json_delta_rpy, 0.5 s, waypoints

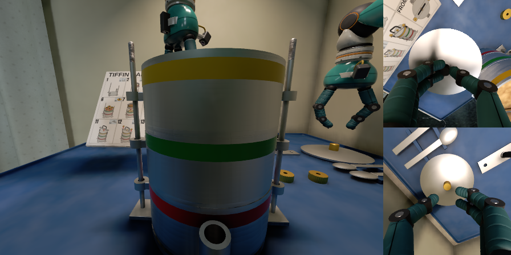R 650 -245 98, 1 1 -100, 26 97 1, 28, tips 0 -23 146, 12 22 147, -12 22 147. L 488 138 182, 0 0 -100, -60 -80 0, 6, tips 0 12 145, 12 -11 146, -12 -13 146. Base. Head 16 11. Camera 190 26 152, 94 28 -18, 28 -96 0

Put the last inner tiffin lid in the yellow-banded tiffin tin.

{"right": {"position": {"x": -0.1, "y": 0.0, "z": 0.3}, "grip": 0.21, "thumb": {"thumb_x": 0.0, "thumb_y": 0.6, "thumb_z": 0.3}, "index": {"index_x": 0.0, "index_y": -0.6, "index_z": 0.1}, "middle": {"middle_x": 0.0, "middle_y": -0.4, "middle_z": 0.1}}, "left": {"position": {"x": -78.7, "y": -53.8, "z": 64.0}, "rotation": {"roll": -0.2, "pitch": 0.2, "yaw": -10.3}, "grip": 0.00, "thumb": {"thumb_x": 0.0, "thumb_y": -13.7, "thumb_z": -6.1}, "index": {"index_x": 0.0, "index_y": 9.7, "index_z": -3.8}, "middle": {"middle_x": 0.0, "middle_y": 11.1, "middle_z": -4.2}}, "base": {"forward": 0.1, "left": 0.0, "turn_left": 0.0}}
